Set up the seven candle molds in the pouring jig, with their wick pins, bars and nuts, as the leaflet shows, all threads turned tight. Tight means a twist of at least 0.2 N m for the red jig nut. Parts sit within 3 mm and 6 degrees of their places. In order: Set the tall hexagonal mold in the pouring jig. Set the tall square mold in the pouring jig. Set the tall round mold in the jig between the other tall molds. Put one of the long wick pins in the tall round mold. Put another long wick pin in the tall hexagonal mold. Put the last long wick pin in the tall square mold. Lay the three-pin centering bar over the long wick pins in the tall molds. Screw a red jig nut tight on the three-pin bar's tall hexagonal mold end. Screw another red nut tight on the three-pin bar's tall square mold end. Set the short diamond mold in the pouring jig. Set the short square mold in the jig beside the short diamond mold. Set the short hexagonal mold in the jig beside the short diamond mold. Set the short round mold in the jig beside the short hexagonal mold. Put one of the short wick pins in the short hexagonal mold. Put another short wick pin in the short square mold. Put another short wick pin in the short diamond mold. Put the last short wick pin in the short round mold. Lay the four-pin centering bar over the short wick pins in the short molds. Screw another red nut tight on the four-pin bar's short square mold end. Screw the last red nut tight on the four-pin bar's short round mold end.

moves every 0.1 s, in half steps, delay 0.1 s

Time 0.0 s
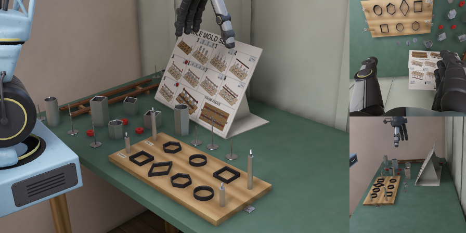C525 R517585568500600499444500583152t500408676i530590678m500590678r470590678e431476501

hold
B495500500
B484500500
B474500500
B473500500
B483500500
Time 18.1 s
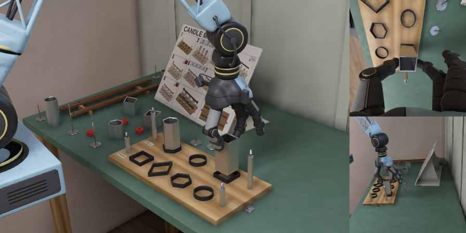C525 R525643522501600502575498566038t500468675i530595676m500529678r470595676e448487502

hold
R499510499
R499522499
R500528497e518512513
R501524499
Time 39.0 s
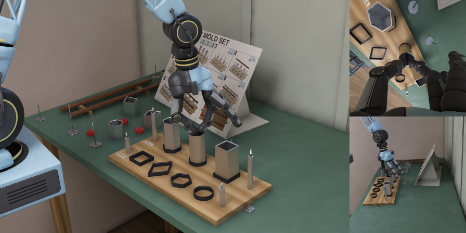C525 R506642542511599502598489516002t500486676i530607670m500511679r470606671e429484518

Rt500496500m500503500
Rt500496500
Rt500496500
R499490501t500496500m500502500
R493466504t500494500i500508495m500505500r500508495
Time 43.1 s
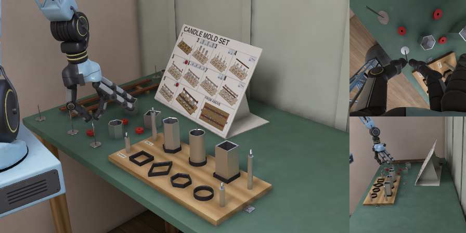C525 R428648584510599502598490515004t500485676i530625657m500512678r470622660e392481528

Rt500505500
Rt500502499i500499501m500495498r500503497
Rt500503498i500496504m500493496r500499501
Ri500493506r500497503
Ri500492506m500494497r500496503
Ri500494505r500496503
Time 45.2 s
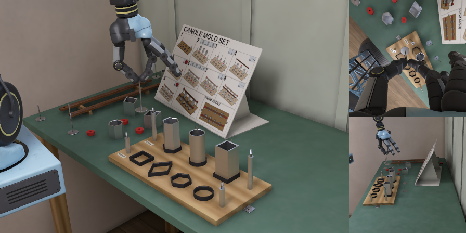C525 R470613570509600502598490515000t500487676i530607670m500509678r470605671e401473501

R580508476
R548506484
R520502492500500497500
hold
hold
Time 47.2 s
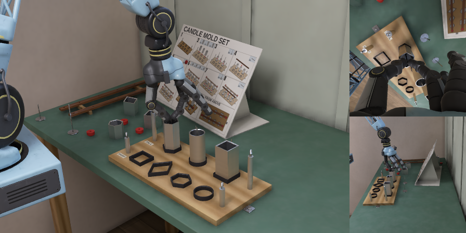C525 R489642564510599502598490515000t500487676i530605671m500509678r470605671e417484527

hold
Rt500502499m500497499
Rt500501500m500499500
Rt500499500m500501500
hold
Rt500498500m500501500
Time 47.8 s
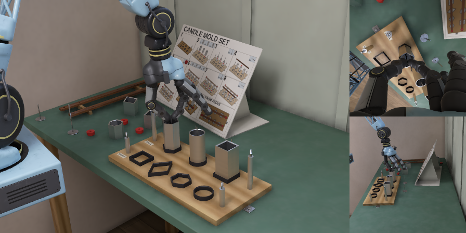C525 R489642564510599502598490515001t500486676i530605671m500511679r470605671e417484527

hold
Rt500497500m500503500
hold
Rt500499500i500509495r500509494
R499488501t500499500i500512492m500502500r500512492
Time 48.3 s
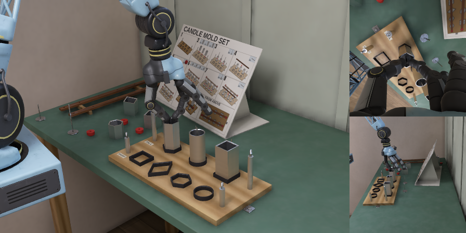C525 R489642564510599502598490515007t500483676i530605671m500513679r470605671e417484527

R494466503t500497500i500513491m500503499r500513491
R474454514t500498500i500510492r500510492
R439458532i500508494r500507494
R410470548i500505496r500504496
R397480555r500505496
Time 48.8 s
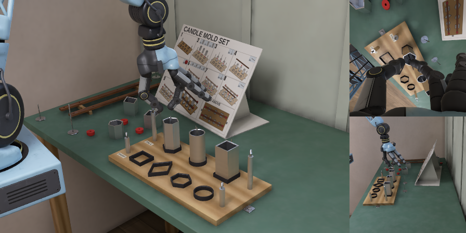C525 R483634567510599502598490515012t500481676i530622660m500516678r470620661e411480521

R393492557i500501499
R392502558r500505496
R392510558r500502498
R392512555
R393512557r500501499e455506519
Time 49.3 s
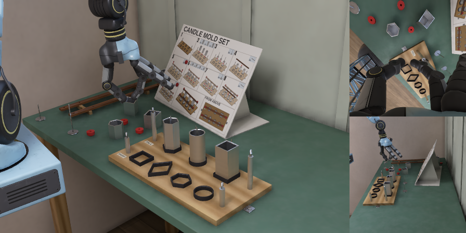C525 R455633582511599502598489515012t500481676i530624657m500517678r470624657e398478520

R392510558
R392510558
R393512557
R395512555
R396510554
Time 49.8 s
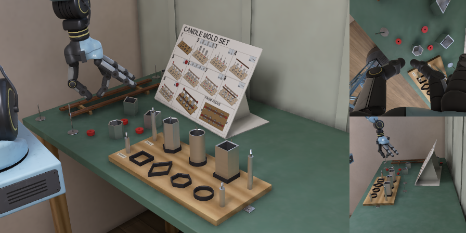C525 R427636597511599502598489515012t500481676i530625657m500517678r470623658e386480526

R412508547
R436506535
R462504521
R483502508
hold
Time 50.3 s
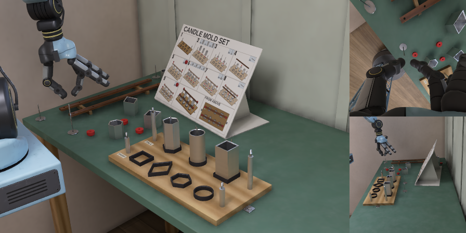C525 R407638608511599502598489515012t500481676i530625657m500517678r470623658e378483531

hold
hold
hold
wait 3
R501510499
R501524499
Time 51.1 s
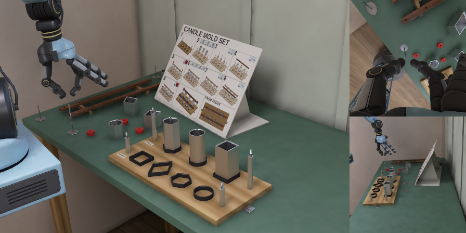C525 R406638608510599502598489515012t500481676i530625657m500517678r470623658e378483531

R500536500
R499540499
R499536499
R499528499
R501516499
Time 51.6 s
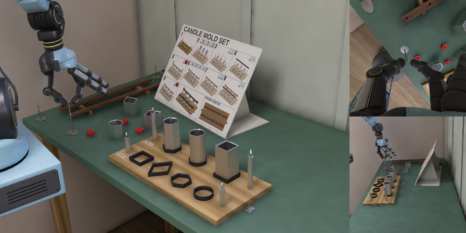C525 R406646608510599502598489515012t500481676i530625657m500517678r470623658e377487538

hold
hold
hold
Rt500502500m500499500
Rt500505500m500496500
Rt500505500
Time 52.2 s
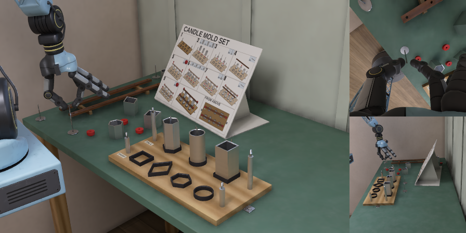C525 R406648608510599502598489515012t500481676i530625657m500516678r470623658e377488539

Rt500505500m500496500
Rt500505500m500496500
R500500500t500505500m500496500
Rt500501500m500499500
Rt500503499i500498502m500495498r500500499
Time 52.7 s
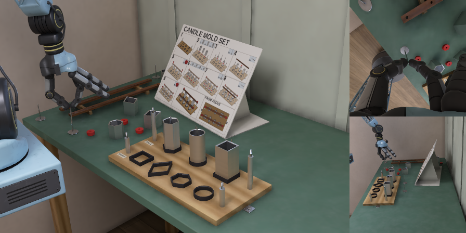C525 R406648608510599502598489515000t500488676i530625657m500512678r470623658e377488539

Rt500503498i500494505m500494497r500496503
Rt500505498i500493506m500493497r500495504
Ri500493506r500497503
R501496499i500492506r500499501
R510476493i500495504
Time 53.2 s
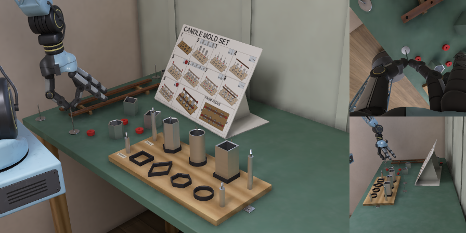C525 R406648608510599502598489515000t500489676i530617663m500511678r470615665e377488539

R523454483r500499501
R553442460i500498501
R581442440i500499500
R598446429
R604450426i500496502
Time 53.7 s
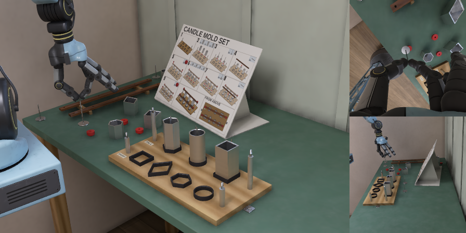C525 R419636599510599503598489515000t500489676i530612667m500511678r470614666e383481527

R604456423i500494504
R606458422
R607460424
R607462424
R606462425
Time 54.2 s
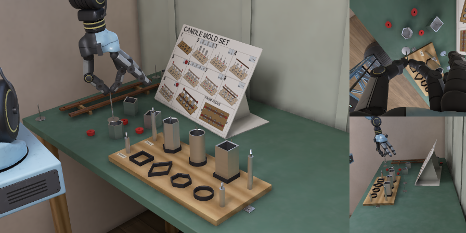C525 R447625579510599503598490516000t500489676i530606671m500511678r470614666e394475509

R607462424
R607462424
R607464424
R607468424
R608472422e514502500
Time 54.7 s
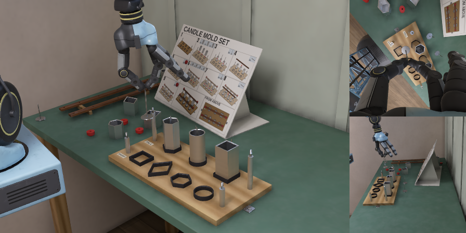C525 R474615558509600503598490515000t500489676i530606671m500511678r470614666e400473498

R610476421e517504514
R610480424
R611490422
R610498421
R608508422
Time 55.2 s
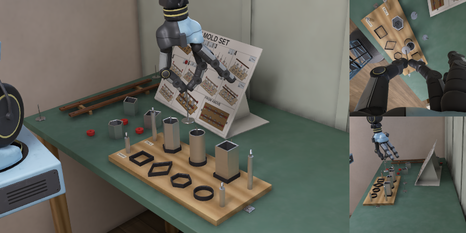C525 R503610538509600502598491515000t500489676i530606671m500511678r470614666e407474501

R604514426
R584514440
R559510457499500496500
R529504478
hold
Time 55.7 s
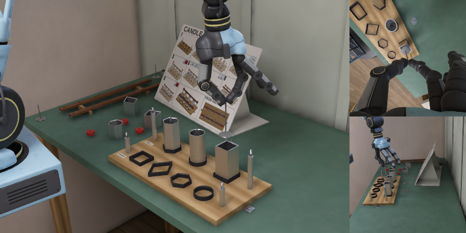C525 R524613522510599502598490516000t500489676i530606671m500511678r470614666e421479510

hold
hold
hold
hold
hold
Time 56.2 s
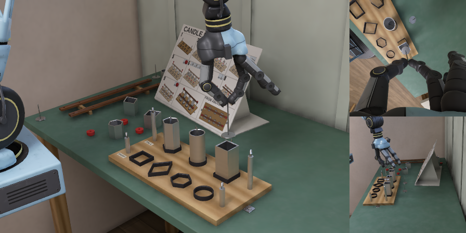C525 R525613522511599502598489516000t500489676i530606671m500511678r470614666e422479511

hold
hold
R496518499
R492534497
R493538498
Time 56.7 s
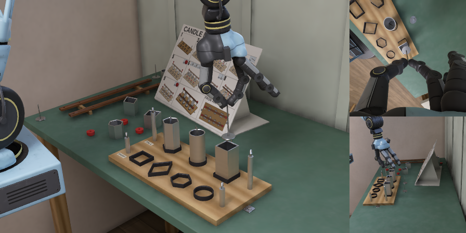C525 R524616522511599502598489515000t500489676i530606671m500511678r470614666e422479511

R497532500
R499540501
R500556500
R500574500i500499500m500496499
R500584500
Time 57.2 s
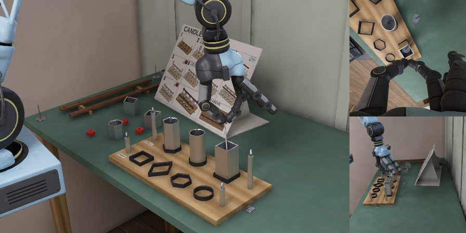C525 R523628522510599502598489516000t500490675i530606671m500509677r470614666e428482515

R500574500e543528530
R501556499m500495498
R499530499
hold
hold
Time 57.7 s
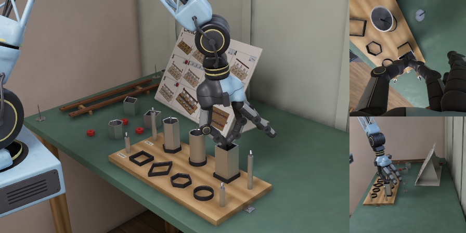C525 R523642522510599502598489516000t500491675i530605671m500508677r470614666e437488522

Ri500501500m500498499
Ri500502499
Rt500501500i500503498r500501499
Ri500503498m500497499r500502498
Rt500498500i500508495m500499500r500505496
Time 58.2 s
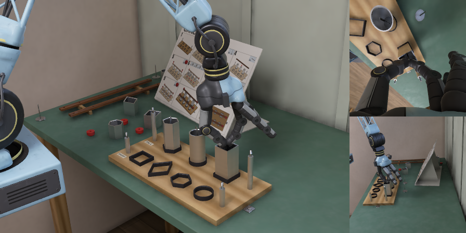C525 R523642522511599502598489516000t500490676i530607670m500509677r470614666e437488521

Rt500495500i500513491m500503500r500509493
Rt500494500i500514489m500505500r500509492
Rt500494500i500510492
Rr500503497
Rt500496501
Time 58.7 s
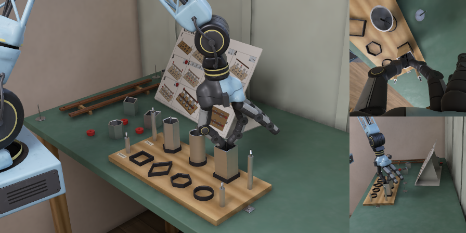C525 R523642522511599502598489516006t500485675i530624658m500514678r470624657e437488521

hold
hold
R500482500
R500468500
R499474499t500499500
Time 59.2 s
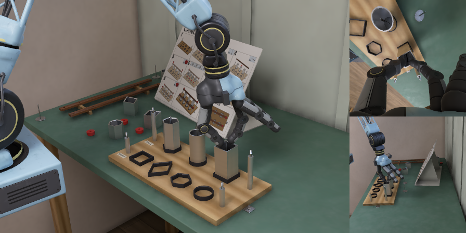C525 R524640522511599502598489516009t500482676i530624657m500515678r470625657e437488521

R500490500t500501500
hold
hold
Rm500500501
Rt500489504i500496504m500511504r500495504
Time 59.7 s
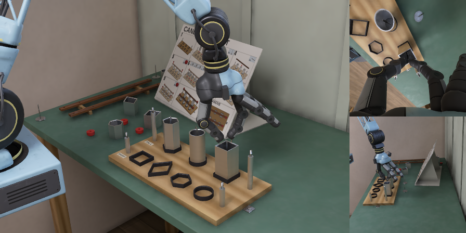C525 R523638522511599502598489516008t500483676i530624657m500515678r470625657e434486520

Rt500469507i500485511m500535507r500485511
Rt500440504i500478515m500549505r500475517
Rt500436497i500473516m500553500r500475515
Rt500454494i500479511m500542494r500480511
Rm500528493
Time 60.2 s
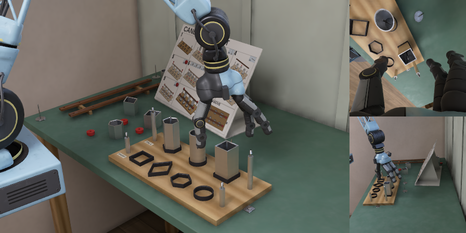C525 R523638522511599502598489516122t500425682i530599674m500570684r470599674e434486520

Rt500487495
hold
R497498503t500498498i500498500m500500499r500497500
R490486518500504500500t500504499i500495500m500496499r500494500
R478474538500508500500t500508500i500492500m500492500r500491500
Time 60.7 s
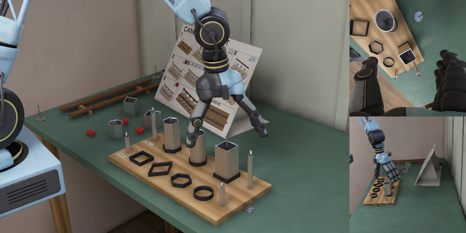C525 R523637522511599502598489515152t500409676i530589678m500589678r470589678e434486520

R461470569500514500500t500509500i500490500m500491500r500490500e458482497
R448472593499520501500t500510500i500490500m500490500r500490500e459480484
R442476604499522501500t500509500i500490500m500490500r500490500e461484491
R441482608501520501500t500507500i500490500m500490500r500490500e457494514
R439488612501520501500t500506499i500489500m500489500r500490500e457502533
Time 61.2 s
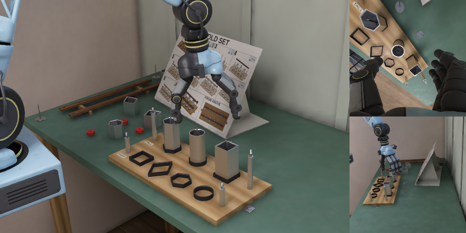C525 R511630543511599500599489500127t500423677i530573679m500573678r470573678e424482519

R438492614501522501500t500506499i500489500m500489500r500489500
R438494614501522501500t500507499i500489500m500489500r500489500
R438496611500522503500t500508500i500489500m500489500r500489500
R439506612501522501500t500509500i500489500m500489500r500489500
R438520611501522501500t500509500i500489500m500489500r500488500
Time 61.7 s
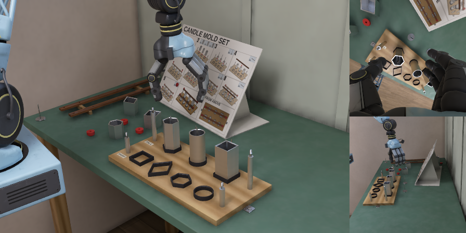C525 R495628573510599498597490480101t500432676i530557678m500557678r470557678e413484529

R439528610500522500500t500510500i500489500m500489500r500488500
R439532610500522500500t500510500i500489500m500489500r500488500
R439534610501522501500t500510500i500488500m500488500r500489500
R441532608501522501500t500510500i500488500m500488500r500489500e465544570
R441532608501522501500t500510500i500488500m500488500r500488500e462546570
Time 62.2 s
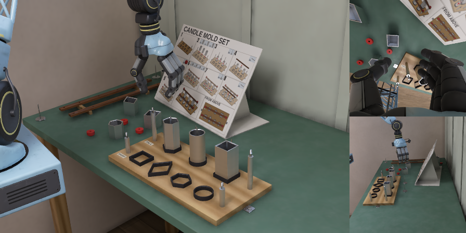C525 R479636602509599495591490460071t500446676i530540679m500540678r470539678e405492547

R439532610501520501500t500511500i500488500m500488500r500488500e464548569
R439534610501520501500t500512500i500494500m500494500r500495500
R441534608503522500500t500512500i500495500m500495500r500496500
R439534610503522500500t500512500
R441532608503522500500t500512500r500498500
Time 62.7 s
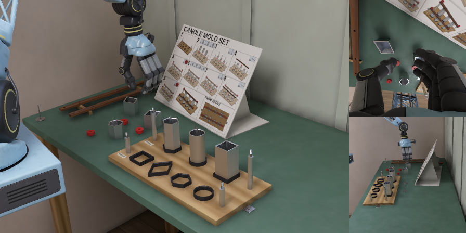C525 R464645631508600494581490442042t500461676i530527679m500527678r470528678e395506565

R441532608501522501500t500503499i500498499m500498499r500497499
R441532608501520501500t500501500i500500499m500500499r500499500
R442534607503520500500t500503500
R445536598503520500500t500503499i500499500m500499500
R457534579503516500500t500505499i500498500r500499500
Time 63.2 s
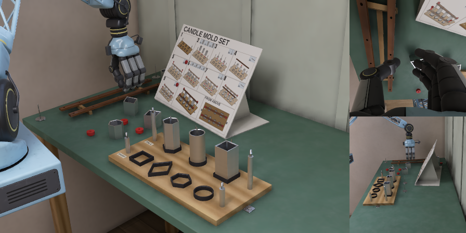C525 R448654659506600493568490428033t500469676i530526678m500526677r470526678e387524580

R471528556503512500500t500502500i500500501m500500501r500501500
R487516527t500502500i500501500m500501500r500499500
Rm500501500r500501500
R501500499501500501500i500501500
hold
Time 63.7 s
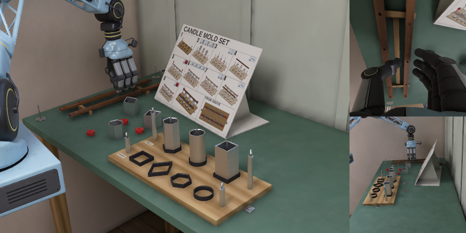C525 R442659669506600493563491423030t500472676i530525678m500525678r470526678e385535587

hold
R500518497e494512506
R501538496
R501550496
R501544499
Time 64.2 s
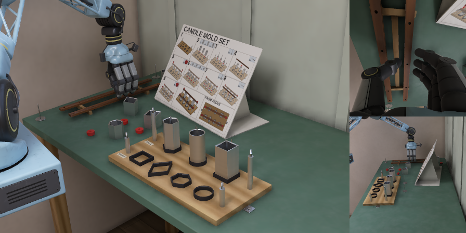C525 R442664669505600493563491423030t500472676i530526678m500525678r470526678e385537588

R500526497
hold
Rt500499501
hold
Rt500500501i500498500m500499500r500498500
Rt500503501i500495500m500495500r500495500
Rt500507500i500492500m500492500r500491500
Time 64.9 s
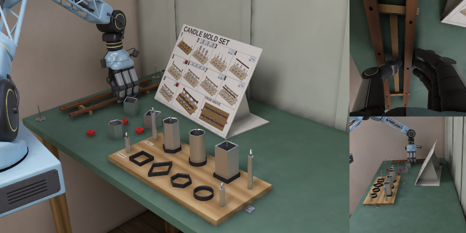C525 R442669669505600494563492423029t500473675i530525678m500525678r470526678e385539589

Ri500495500m500490500r500495500
Rt500505500i500495500m500495500r500495500
Rt500501500i500499500m500500499r500499500
Rt500507497i500496498m500497498r500496498
Rt500515494i500493497m500493497r500492497
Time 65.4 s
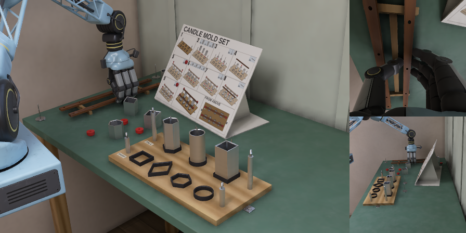C525 R442669669505600493563491423017t500478676i530518678m500518678r470519678e385540590

Rt500520491i500490496m500489496r500490496
hold
Rr500490497
hold
hold
